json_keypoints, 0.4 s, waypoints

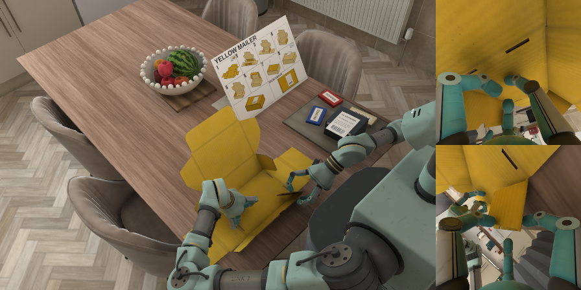R 354 -40 60, 25 75 -61, -93 0 -37, 48, tips 0 -32 133, 28 16 133, -28 16 133. L 468 98 16, 2 -43 -90, 100 3 1, 10, tips 0 0 144, 17 -10 109, -16 -10 108. Base. Camera -47 526 1127, 54 -38 -75, -66 -75 -9
{"right": {"points": [325.0, -130.8, 133.4, 385.9, -40.5, 72.7, 322.9, -40.4, 47.6], "thumb": [0.0, -31.8, 132.5], "index": [27.8, 15.9, 133.0], "middle": [-27.7, 15.6, 132.8]}, "left": {"points": [466.1, 149.8, 123.9, 483.0, 98.7, 15.6, 453.3, 97.9, 15.4], "thumb": [0.0, -0.4, 144.0], "index": [16.7, -9.6, 108.5], "middle": [-16.3, -9.6, 107.9]}, "base": [0.0, 0.0, 0.000]}

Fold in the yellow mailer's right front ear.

{"right": {"points": [362.3, -129.4, 153.8, 423.0, -39.2, 92.7, 360.1, -39.2, 67.7], "thumb": [0.0, -31.6, 132.5], "index": [27.9, 16.0, 133.0], "middle": [-27.8, 15.6, 132.8]}, "left": {"points": [465.0, 149.6, 108.2, 489.8, 99.6, -0.6, 443.1, 98.4, -0.6], "thumb": [0.0, 25.6, 155.0], "index": [16.2, -10.0, 107.9], "middle": [-16.3, -9.7, 107.8]}, "base": [0.1, 0.0, 0.000]}
